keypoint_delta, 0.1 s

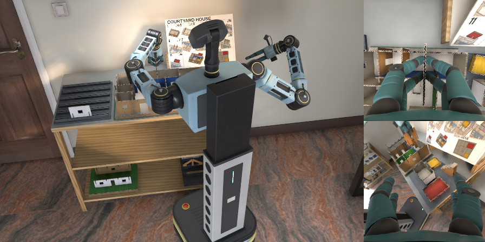R 345 1036 1712, -81 54 23, 45 32 83, 112, tips 19 -66 131, 19 66 131, -19 66 131, -19 -66 131. L -202 1115 1846, -6 94 33, 99 1 13, 0, tips 19 7 130, 19 -6 131, -19 -6 129, -19 7 130. Base. Camera 1307, -3 65 76, 100 4 0

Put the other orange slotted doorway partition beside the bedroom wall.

R500500500i500500500m500500500 L500504500500499501500499500t500477486i500538467m500533476r500465473 B500500500
